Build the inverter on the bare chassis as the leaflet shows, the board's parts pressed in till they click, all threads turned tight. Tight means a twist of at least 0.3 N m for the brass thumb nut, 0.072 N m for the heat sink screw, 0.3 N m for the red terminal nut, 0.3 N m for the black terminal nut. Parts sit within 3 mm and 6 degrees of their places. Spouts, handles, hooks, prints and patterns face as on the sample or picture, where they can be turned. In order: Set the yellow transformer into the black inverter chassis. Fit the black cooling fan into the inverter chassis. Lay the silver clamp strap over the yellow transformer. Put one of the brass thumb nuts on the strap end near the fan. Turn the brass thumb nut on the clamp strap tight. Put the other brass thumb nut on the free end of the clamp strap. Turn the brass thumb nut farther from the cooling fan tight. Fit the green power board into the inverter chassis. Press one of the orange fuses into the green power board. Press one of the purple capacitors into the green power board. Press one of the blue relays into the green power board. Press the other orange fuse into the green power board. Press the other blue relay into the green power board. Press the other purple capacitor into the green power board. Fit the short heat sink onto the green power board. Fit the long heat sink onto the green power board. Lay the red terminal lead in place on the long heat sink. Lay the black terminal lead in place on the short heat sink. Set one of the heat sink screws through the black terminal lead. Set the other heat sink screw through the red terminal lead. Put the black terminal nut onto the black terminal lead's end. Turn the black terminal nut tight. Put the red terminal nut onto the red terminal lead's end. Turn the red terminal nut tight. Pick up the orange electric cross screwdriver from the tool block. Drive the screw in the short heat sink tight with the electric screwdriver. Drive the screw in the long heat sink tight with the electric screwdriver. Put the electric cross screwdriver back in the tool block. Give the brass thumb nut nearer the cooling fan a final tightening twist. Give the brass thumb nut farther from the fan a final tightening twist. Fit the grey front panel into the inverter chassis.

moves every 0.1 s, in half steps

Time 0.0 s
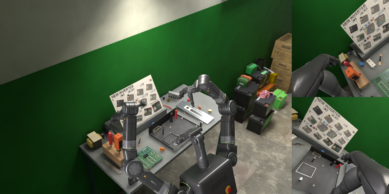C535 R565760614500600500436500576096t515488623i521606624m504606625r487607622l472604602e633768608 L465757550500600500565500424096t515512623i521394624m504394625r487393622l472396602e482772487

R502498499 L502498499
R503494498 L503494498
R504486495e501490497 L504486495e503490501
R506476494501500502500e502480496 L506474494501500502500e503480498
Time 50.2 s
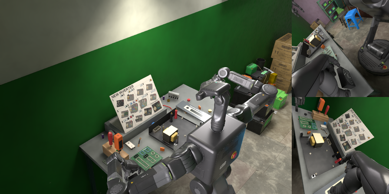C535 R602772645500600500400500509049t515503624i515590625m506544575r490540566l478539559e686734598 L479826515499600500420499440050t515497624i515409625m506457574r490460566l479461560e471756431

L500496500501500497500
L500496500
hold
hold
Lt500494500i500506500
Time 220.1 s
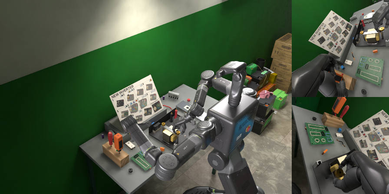C535 R554811595500600501401500513018t516524624i515569625m507544567r490541560l478540554e611745665 L480772542500600500507500400020t517478607i517428608m506457574r490460566l479461559e523736457

R502498503497400499500m500500505r500500502l501500502
R501498502497418499500m500499504r500500502e515432509
R499498503497438499500m500500502r500500502
R498498501497446499500m500500502r500500502l500500502
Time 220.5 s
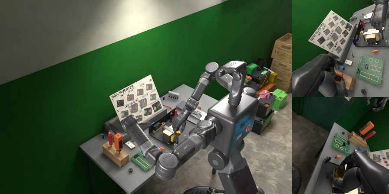C535 R554811595501600501417501444018t515524624i515570625m507544573r490541563l479540557e615731668 L480772542500600500507500400020t517478607i517428608m506457574r490460566l479461559e523736457

R501498502498448501500r500500502
R499498503500452500500r500500502l500500502e485464484
R498498504501458502500e502528506
R501498502498458501500r500499501e513572520
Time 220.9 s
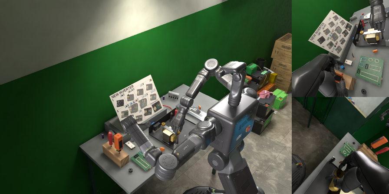C535 R553811595500600501442501419018t515524624i515570625m507544574r490541565l478540559e613726666 L480772542500600500507500400020t517478607i517428608m506457574r490460566l479461559e523736457

R504498502499456498500r500499501l501499501e511584517
R503498501500444500500e500600504
R502498499500420500500e481604486
R503500501500402500500
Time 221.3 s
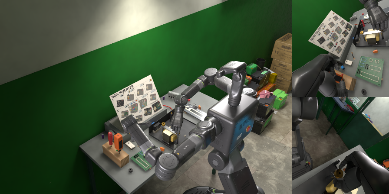C535 R553811595500600501482501402018t515524624i515570625m507544574r490540566l479539560e613746667 L480772543500600500507500400020t517478607i517428608m506457574r490460566l479461559e523736457

R502498499500394500500
R500498500500394500500e425512439
R503500501500394500500
R503498501501394502500
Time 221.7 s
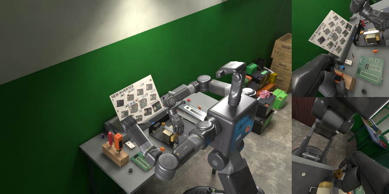C535 R553811595500600499556499417018t515524624i515570625m507544574r490540566l479539560e600752655 L479772542500600500507500400020t517478607i517428608m506457574r490460566l479461559e523737457

R503498501503392501500e435506425
R501500502503404501500
R501500502503424501500
R502498503503450501500
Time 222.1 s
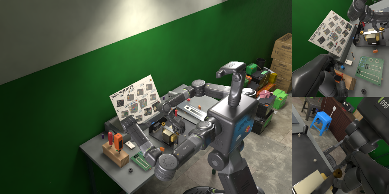C535 R553811595500600499596500472018t515524624i515570625m507544574r490540566l479539560e589752643 L480772542500600500507500400020t517478607i517428608m506457574r490460566l479461559e523737457

R502498503503476501500
hold
hold
hold
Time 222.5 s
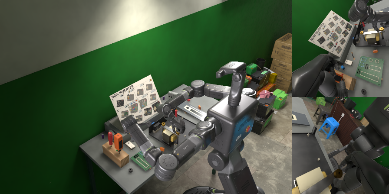C535 R553811595500600500598500482018t515524624i515570625m507544574r490540566l479539560e588752641 L480772542500600500507500400020t517478607i517428608m506457574r490460566l479461559e523737457

hold
Rt500502500i500498500
R503498501500502500500t500505500i500495500
hold
Rt500505500i500495500
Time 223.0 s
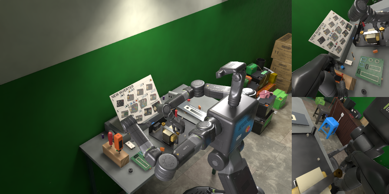C535 R553811595500600500598500482013t515527625i515566626m507544574r490540566l479539560e588752641 L480772542500600500507500400020t517478607i517428608m506457574r490460566l479461559e523737457

R503500501500502500500t500499500i500495500
R503500501500508500500t500502499i500498499
R503498501500524500500t501508498i501493498m500500499r500500499l500500499
R503498501500542500500t501515496i501489496m500500497r500500497l500500497e516504521
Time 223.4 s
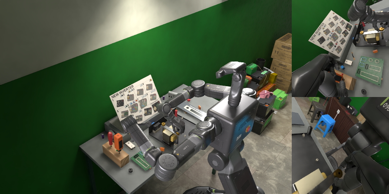C535 R553811595500600501595500470012t515527624i515565625m507544574r490540566l479539559e589753642 L480772542500600500507500400020t517478607i517428608m506457574r490460566l479461559e523737457

R503500501498568501500t502515496i502487496l501500497
R503498501498590501500t502515496m500500497r500500497e545510555
R504498502500602500500t502515496m500500497r500500497l501501497
R504498502500604500500t502517496i502486496m500500497
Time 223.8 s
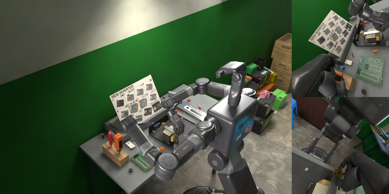C535 R553811595500600501564500423011t514528624i516564625m507544570r490540562l479539556e598755653 L480772542500600500507500400020t517478607i517428608m506457574r490460566l479461559e523737457

R503498501498602501500m500500497r500500497l500500498e567504559
R503498501499602503500t504516496m500500497r500501497l500500498
R504500500501602502500m500500497l500500498
R504500500500598500500e558478542
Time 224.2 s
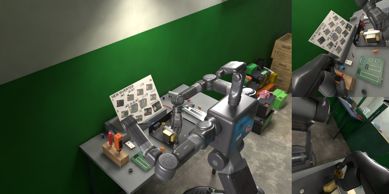C535 R553811595500600501493501400010t514529624i516564625m507544566r490540559l479540553e613754665 L480772543500600500507500400020t517478607i517428608m506457574r490460566l479461559e523736457

R504498500498588501500m500500497r500501498l500501498
R504498500498576501500
R506500498500570500500e519488511
R506500498500572500500m500501499r499501499l500501499
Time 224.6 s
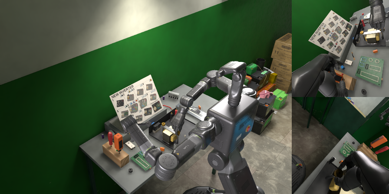C535 R553811596501600500433501426010t514529624i516564625m507544564r490541557l478541551e620749670 L479772542500600500507500400020t517478607i517428608m506457574r490460566l479461559e523736457

R506500498501572502500
R506500498503576501500
R503500498503590501500
R503500498501600502500
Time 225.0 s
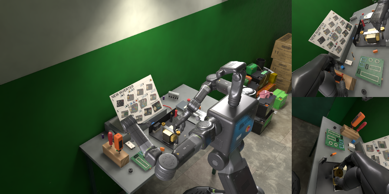C535 R553811596501600500402501478010t514530624i516565625m507545563r490542556l478541551e620756669 L480772542500600500507500400020t517478607i517428608m506457574r490460566l479461559e523736457

R503500498501604502500
R503500498501604502500
R503498498503602501500t505514496r500501499e426550426
R503500498502602499500e420522423
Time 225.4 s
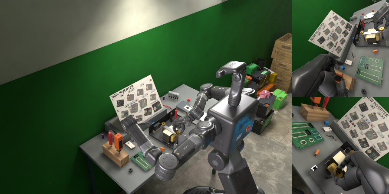C535 R553811596500600499410500544010t515530624i516565625m507545563r490542556l478541551e609769657 L480772542500600500507500400020t517478607i517428608m506457574r490460566l479461559e523736457

R503500498502596499500e418482431
R502498496502592499500e415432441
R501498497502596499500e415402438
R502498499503598498500e428404437
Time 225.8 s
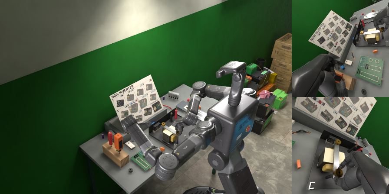C535 R553811595499600499469501595010t516530624i515565625m507545563r490543556l478541551e592757645 L480772542500600500507500400020t517478607i517428608m506457574r490460566l479461559e523736457

R502498499503584498500e450436444
R502498499502562499500e472466463
R503498501500536500500t501513496i502484495
hold
